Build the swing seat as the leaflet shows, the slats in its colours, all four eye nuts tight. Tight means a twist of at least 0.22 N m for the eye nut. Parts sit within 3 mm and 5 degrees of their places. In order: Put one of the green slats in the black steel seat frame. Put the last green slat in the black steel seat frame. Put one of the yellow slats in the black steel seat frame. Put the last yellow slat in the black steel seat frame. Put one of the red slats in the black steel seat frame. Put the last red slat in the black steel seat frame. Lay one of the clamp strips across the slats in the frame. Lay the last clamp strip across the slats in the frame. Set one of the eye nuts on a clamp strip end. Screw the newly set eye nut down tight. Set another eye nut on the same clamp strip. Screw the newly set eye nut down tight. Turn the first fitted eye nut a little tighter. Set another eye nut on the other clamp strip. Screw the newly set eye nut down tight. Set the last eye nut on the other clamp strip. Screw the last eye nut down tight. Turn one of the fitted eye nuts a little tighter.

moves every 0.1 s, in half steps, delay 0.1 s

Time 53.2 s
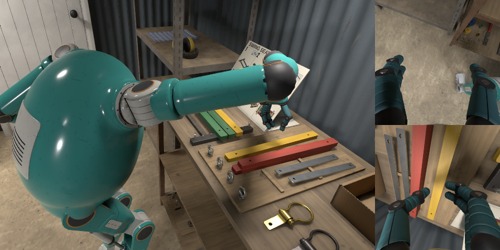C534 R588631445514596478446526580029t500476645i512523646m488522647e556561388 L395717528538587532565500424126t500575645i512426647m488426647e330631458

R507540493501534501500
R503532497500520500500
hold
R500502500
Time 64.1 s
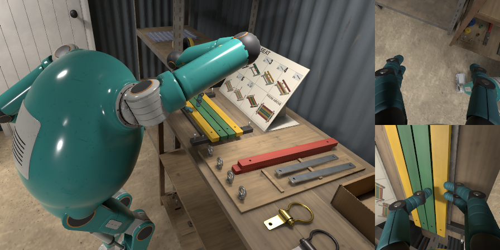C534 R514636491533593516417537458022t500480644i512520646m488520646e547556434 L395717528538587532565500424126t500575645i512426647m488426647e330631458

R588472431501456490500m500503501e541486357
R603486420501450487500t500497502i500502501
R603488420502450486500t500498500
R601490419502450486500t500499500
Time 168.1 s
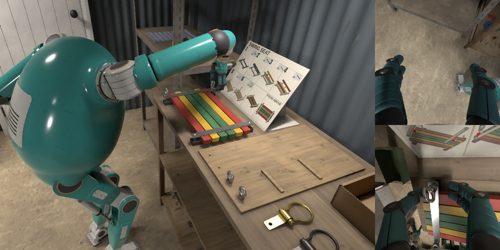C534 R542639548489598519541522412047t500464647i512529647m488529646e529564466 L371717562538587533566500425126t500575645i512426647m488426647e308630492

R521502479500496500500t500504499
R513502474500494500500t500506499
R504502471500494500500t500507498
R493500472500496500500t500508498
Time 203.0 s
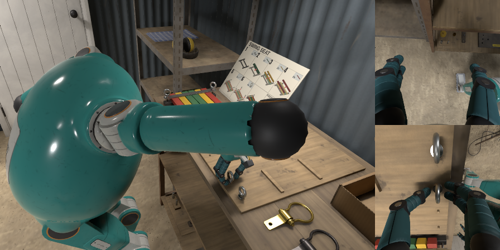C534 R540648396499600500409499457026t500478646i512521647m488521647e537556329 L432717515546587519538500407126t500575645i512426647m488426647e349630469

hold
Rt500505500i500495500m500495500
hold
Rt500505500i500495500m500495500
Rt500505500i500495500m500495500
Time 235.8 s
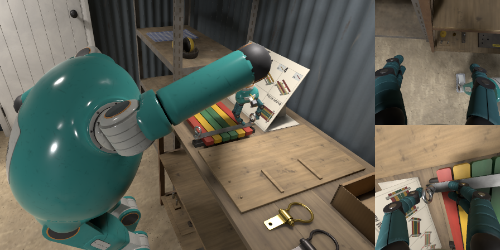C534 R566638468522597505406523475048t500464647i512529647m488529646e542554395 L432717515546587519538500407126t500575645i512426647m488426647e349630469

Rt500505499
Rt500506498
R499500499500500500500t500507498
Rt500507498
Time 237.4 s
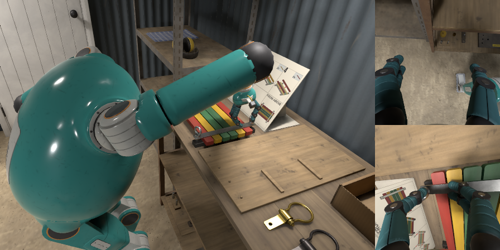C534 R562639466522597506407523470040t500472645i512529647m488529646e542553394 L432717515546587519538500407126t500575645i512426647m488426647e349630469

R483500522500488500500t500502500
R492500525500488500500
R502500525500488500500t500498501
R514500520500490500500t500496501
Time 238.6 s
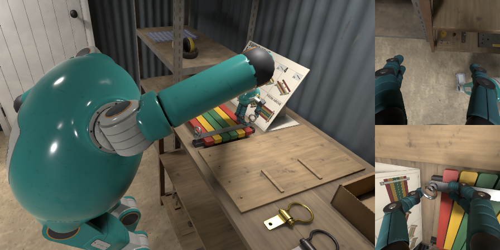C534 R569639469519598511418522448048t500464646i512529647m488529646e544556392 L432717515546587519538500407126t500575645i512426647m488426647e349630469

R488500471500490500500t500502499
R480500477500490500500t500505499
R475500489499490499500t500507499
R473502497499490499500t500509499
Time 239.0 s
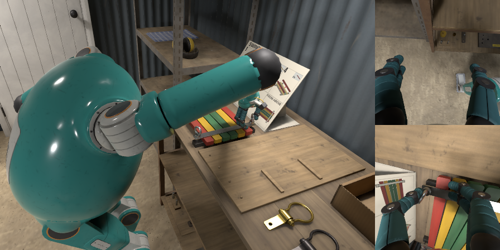C534 R566639464519597513422523442049t500463646i512529647m488529646e545554387 L432717515546587519538500407126t500575645i512426647m488426647e349630469

R474502509499488501500t500510499
R477500520501488501500t500509499
R487500526500488500500t500505499
R497500527500488500500
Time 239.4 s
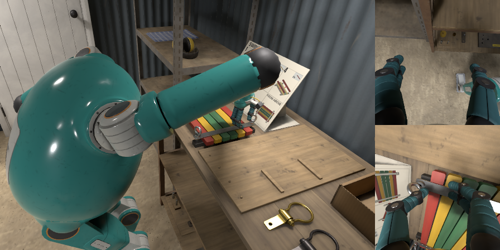C534 R562639467518597514427523436036t500476644i512529647m488529646e545554389 L432717515546587519538500407126t500575645i512426647m488426647e349630469

R511500523500488500500t500497500
R519502517500488500500t500495501
R528502511500490500500t500493502
R533502502500490500500t500492502
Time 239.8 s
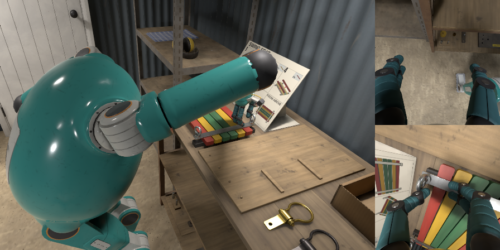C534 R564639471516597516433522429036t500476644i512529647m488529646e545557391 L432717515546587519538500407126t500575645i512426647m488426647e349630469

R533502490500490500500t500491502
R530500478500490500500
R522500472500490500500t500494501
R514502469500490500500
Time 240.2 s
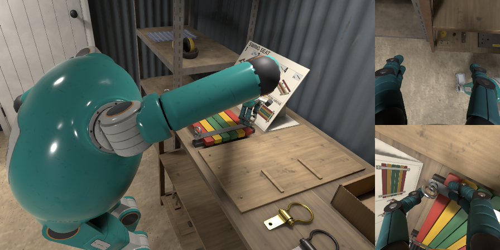C534 R570639468514597517439523424046t500466646i512529647m488529646e547559388 L432717515546587519538500407126t500575645i512426647m488426647e349630469

R501502469500490500500t500501500
R493500469497490500500t500504499
R484500475497490500500t500506499
R478500483500490500500t500507499
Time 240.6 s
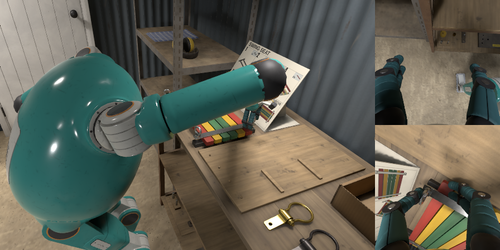C534 R569639463513597518445522419048t500463646i512529647m488529646e548559382 L432717515546587519538500407126t500575645i512426647m488426647e349630469

R473502495500490500500t500508499
R473500506499488501500t500509499
R476500518499488501500t500506499
R484500524500488500500
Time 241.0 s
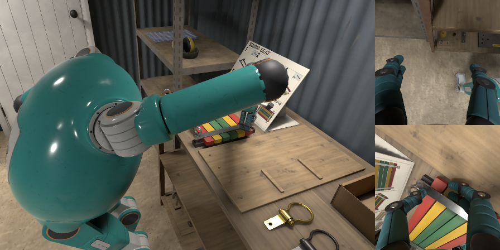C534 R565639463512598518451522415038t500474645i512529647m488529646e548558382 L432717515546587519538500407126t500575645i512426647m488426647e349630469

R496500526500488500500
R509502526500488500500t500496501
R518502522500488500500t500494501
R526502515500490500500t500493501
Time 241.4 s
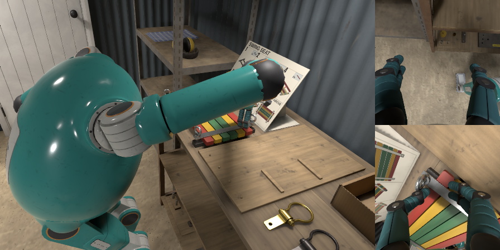C534 R565639468510598520460522411036t500476644i512529647m488529646e548561386 L432717515546587519538500407126t500575645i512426647m488426647e349630469

R532502507500490500500t500493501
R534500495500490500500t500493501
R530500484500490500500t500494501
R526500480497492500500
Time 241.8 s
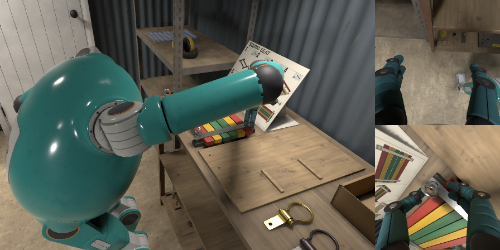C534 R571639469508598521467522408045t500467646i512529647m488529646e549564386 L432717515546587519538500407126t500575645i512426647m488426647e349630469

R518498492492496503500
R508496509483498507500t500502500
R499492526474500509500t500504500
R496490534469500510500t500504500
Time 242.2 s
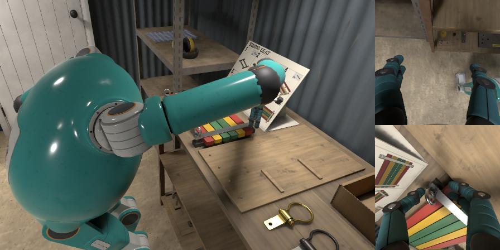C534 R573638470503600509468509406045t500467646i512529647m488529646e547566395 L432717515546587519538500407126t500575645i512426647m488426647e349630469

R497492524478500507500
hold
hold
hold
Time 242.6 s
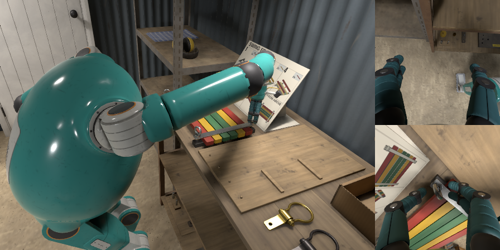C534 R573637472500600499469499405042t500469646i512529647m488529646e543569405 L432717515546587519538500407126t500575645i512426647m488426647e349630469

R499500501
R499500501
hold
hold
R501502499501502501500t500506500i500495500m500495500
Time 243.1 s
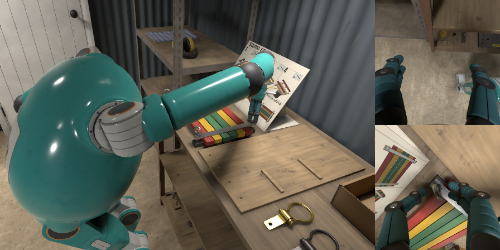C534 R573637473501600499468499405042t500469646i512529647m488529646e543568405 L432717515546587519538500407126t500575645i512426647m488426647e349630469

R501502499503502503500
R500502500503502503500t500506500i500495500
R501500501503504500500t500506500i500495500m500496500
R500500500500504500500t500506500i500495500m500496500
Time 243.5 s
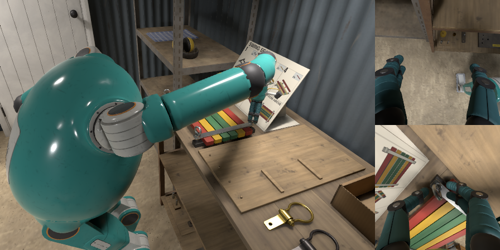C534 R573637473499600501467500406031t500476646i512524647m488525646e543569404 L432717515546587519538500407126t500575645i512426647m488426647e349630469

R500500500499504499500t500506500i500495500m500496500
R500500500500506500500t500506500i500495500m500496500
R500500500500506500500t500506500i500495500m500496500
R500500500500506500500t500506500i500495500m500496500
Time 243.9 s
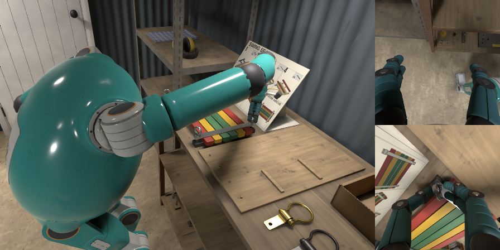C534 R573637472500600501463501407018t500483646i512518647m488520646e543569404 L432717515546587519538500407126t500575645i512426647m488426647e349630469

R500500500500508500500t500506500i500495500m500496500
R501500499500510500500t500500499i500495500m500496500
R501500499500510500500t500499499i500495500m500501500
R500500497500512500500i500495500m500501500
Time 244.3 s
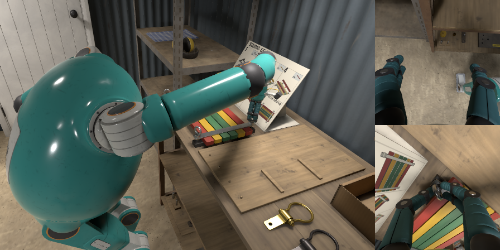C534 R573637473500600501457500410012t500486646i512512647m488517647e543568404 L432717515546587519538500407126t500575645i512426647m488426647e349630469

R500500500500514500500i500495500
R500500500500520500500i500495500
R501500499500526500500t500506498i500496498m500495499
R500500497500532500500t500515494i500491495m500488496
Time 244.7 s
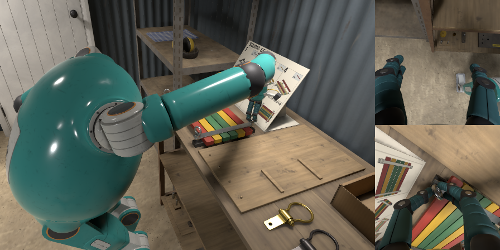C534 R573637472500600501446500416011t500485646i512507647m488519647e543568404 L432717515546587519538500407126t500575645i512426647m488426647e349630469

R500500497500536500500t500517493i500490495m500486495
R499498499500536500500t500516492i500490495m500488495e497490503
R500498500500536500500t500516492i500486493m500489496
R501496499500538500500t500518489i500485492m500487494
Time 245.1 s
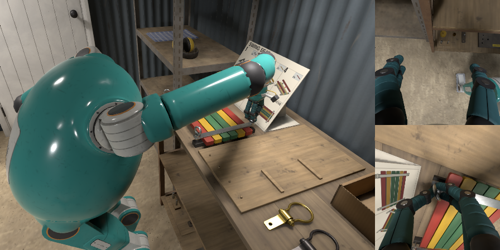C534 R572638472500600500426500433000t500491644i512505645m488511645e543567404 L432717515546587519538500407126t500575645i512426647m488426647e349630469

R501496499500538500500t500521487i500482490m500485493
R503496500501536499500t500523485i500480489m500484492
R503494500501536499500t500525483i500478487m500482491
R503494500503538500500m500483491
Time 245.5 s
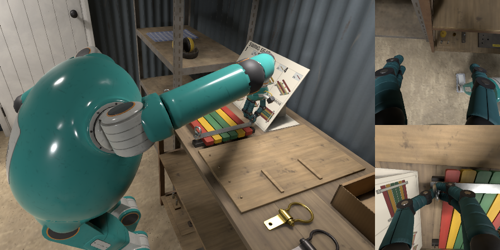C534 R572638472499600500410500456000t500493643i512505645m488509644e543566404 L432717515546587519538500407126t500575645i512426647m488426647e349630469

R503494500503538500500t500526483i500476486m500482491
R501494499501538499500
R501494499501536499500
R503494500501536499500
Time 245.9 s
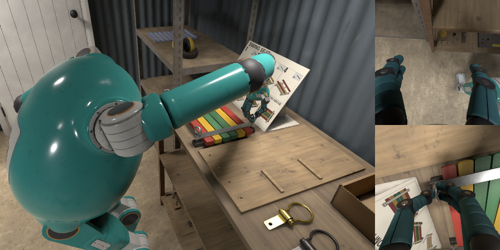C534 R572638472499600500402499483000t500493643i512504645m488508644e542565404 L432717515546587519538500407126t500575645i512426647m488426647e349630469

R501494499501538499500
R501494499501538499500
R501494499501536499500
R501494499500536497500e495486503
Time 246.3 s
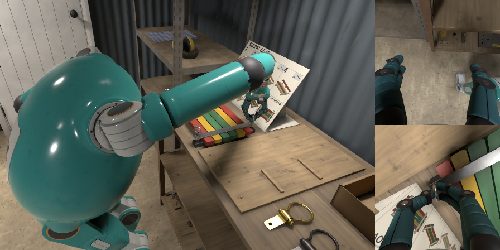C534 R571638472498600501401498510000t500493643i512504645m488508644e542565404 L432717515546587519538500407126t500575645i512426647m488426647e349630469

R501494499500538497500
R501494499501538499500
R501494499501538499500
R501494499500538497500
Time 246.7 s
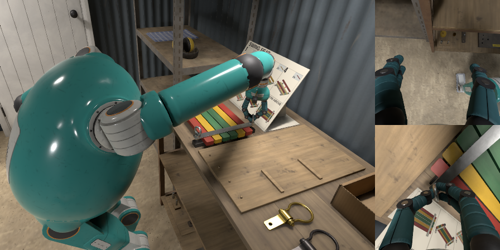C534 R571638472499600501407498537000t500493643i512504645m488508644e541563405 L432717515546587519538500407126t500575645i512426647m488426647e349630469

R500494497500538497500
R500492497500538497500
R499492499500536500500
R500494500500536500500
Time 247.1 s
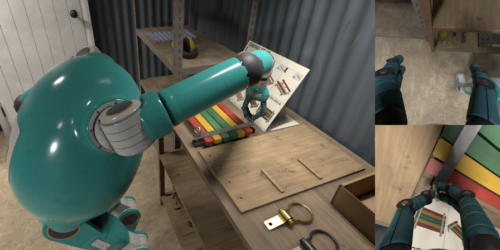C534 R571638472499600501421499561000t500493643i512504645m488508644e541562405 L432717515546587519538500407126t500575645i512426647m488426647e349630469

R500494500500538497500
R499492499500538497500
R499492499499536499500
R497494500499538499500
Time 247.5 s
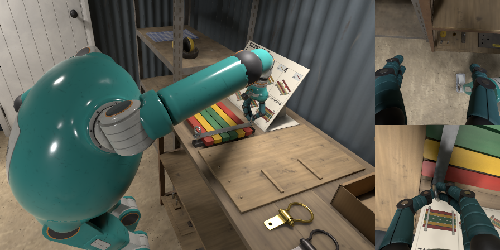C534 R571638472499600501441499581000t500493643i512504645m488509644e540561406 L432717515546587519538500407126t500575645i512426647m488426647e349630469

R499492501499538499500
R499492501500538500500
R497492500500538500500
R497494500499538499500
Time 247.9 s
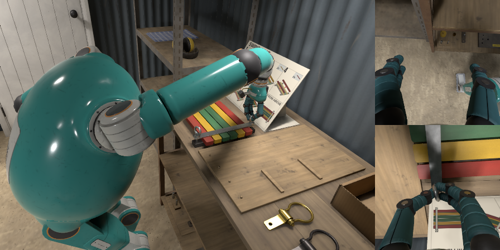C534 R571638472499600501465499594000t500493643i512504644m488509644e540561406 L432717515546587519538500407126t500575645i512426647m488426647e349630469

R496494502499534499500e492488509
R496492502500522500500
hold
hold
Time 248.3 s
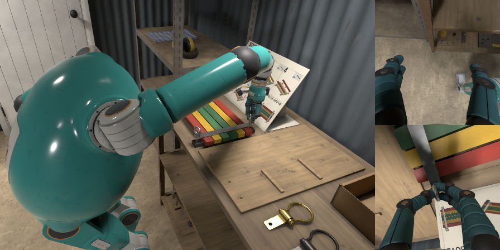C534 R571638472499600501485499599000t500493643i512503644m488510644e539560407 L432717515546587519538500407126t500575645i512426647m488426647e350630469

hold
R496494502499510499500
R496494502499518499500
R496494502500514500500
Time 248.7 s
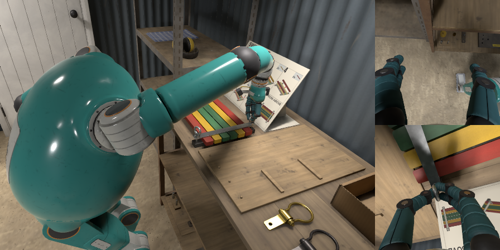C534 R571638472500600501489499599000t500493643i512503644m488510644e539559407 L432717515546587519538500407126t500575645i512426647m488426647e350630469

hold
hold
R496494502499512501500
R497494503499522501500
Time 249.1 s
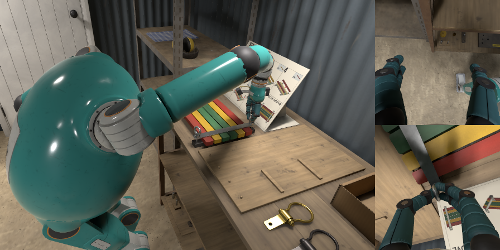C534 R571638472500600501494499600000t500493643i512503644m488510644e539559407 L432717515546587519538500407126t500575645i512426647m488426647e350630469

R497494503500524500500m500480490
R495494503499524499500
R495494503m500478489
R495494503500506500500
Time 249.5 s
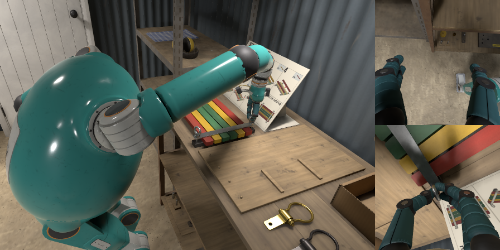C534 R571638472500600501509499600000t500492643i512503644m488511645e538559408 L432717515546587519538500407126t500575645i512426647m488426647e350630469

hold
hold
R499500499500500500500
hold
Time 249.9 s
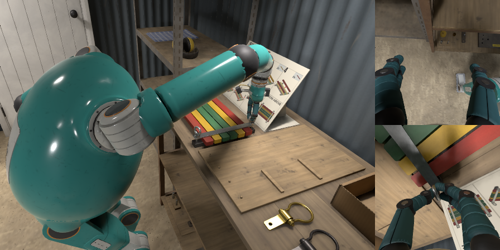C534 R571638472500600501510499599000t500492643i512503644m488511645e538558408 L432717515546587519538500407126t500575645i512426647m488426647e350630469

hold
R499498501
Rt500523486i500481489m500481491
R497496500499496501500t500510495i500492496m500492497
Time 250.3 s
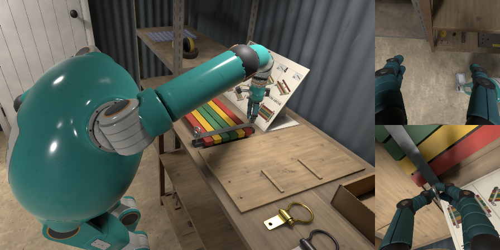C534 R571638472500600501509499600000t500492643i512503644m488511645e538559408 L432717515546587519538500407126t500575645i512426647m488426647e350630469

R496494502499486501500t500499500i500501500m500501500
R496492502500482500500t500498500i500502500m500502500
R496494502500484500500t500498500i500502500m500503500
R497494500499486499500t500497499i500503499m500504500
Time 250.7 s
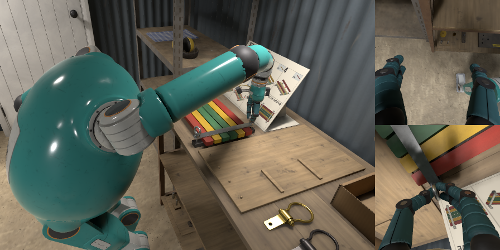C534 R571638473500600501499499600003t500489644i512506645m488512645e538559407 L432717515546587519538500407126t500575645i512426647m488426647e350630469

R497496500499490499500t500489500i500516500m500511501
R497490500t500485501i500519501
R500482500t500486501i500514502
R500470500t500495501m500503501
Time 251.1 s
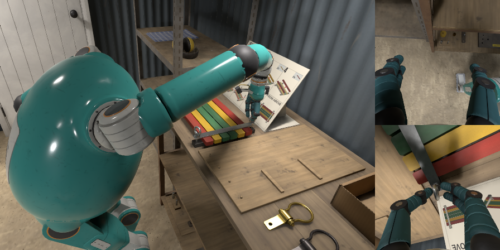C534 R571636473500600500493500600027t500477645i512520645m488522646e538558407 L432717515546587519538500407126t500575645i512426647m488426647e350630469

R500462500501498501500
R493468496500478500500
R484486491500452500500t500501500
R475496489500434500500
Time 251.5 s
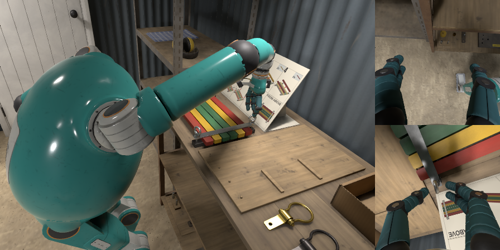C534 R570630472500600501482499598032t500474645i512524646m488524647e538554405 L432717515546587519538500407126t500575645i512426647m488426647e350630469

R474496487500426500500
R474494487499422499500
R474494487499422499500
R471494488500422500500
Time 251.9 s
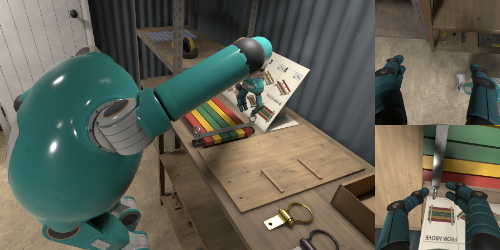C534 R564629469500600500432499573032t500474645i512524646m488524647e540552400 L432717515546587519538500407126t500575645i512426647m488426647e350630469

R471496488500424500500
R474496487500424500500
R474496487500422500500
R474496487500424500500
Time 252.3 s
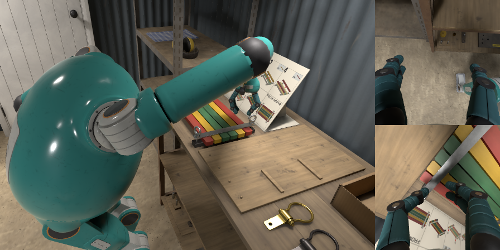C534 R558628466499600501403499524032t500474645i512524646m488524647e542551394 L432717515546587519538500407126t500575645i512426647m488426647e350630469

R471496488499422499500
R471496488500424497500e503494481
R472496489500424500500e502492480
R474494487500422500500e506500481
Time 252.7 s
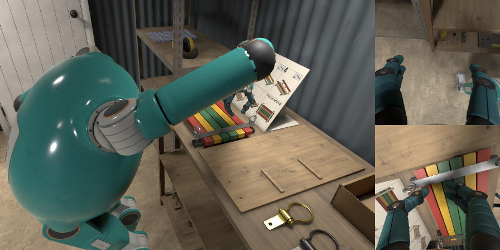C534 R552627464500600501406500466032t500474645i512524646m488524647e543550390 L432717515546587519538500407126t500575645i512426647m488426647e350630469

R474494487500422500500e507504483
R472498486499424499500
R471496488500424500500
R471498488500424500500
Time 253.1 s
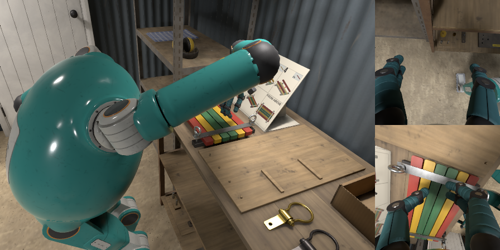C534 R545626461500600501441501419032t500474645i512524646m488524647e544551386 L432717515546587519538500407126t500575645i512426647m488426647e350630469

R474498487500424500500
R471498488499422499500
R471500488499422499500e502500489
R471500488500422500500
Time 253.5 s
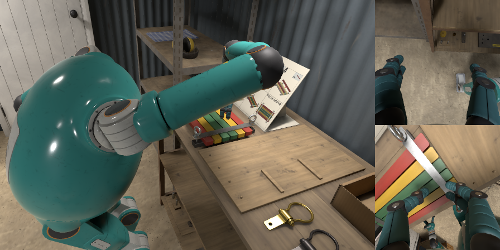C534 R539625458500600500495500400032t500474645i512524646m488524647e545552383 L432717515546587519538500407126t500575645i512426647m488426647e350630469

R471500488500424500500
R469500486500422500500
R471502485500424500500
R472502486500422500500
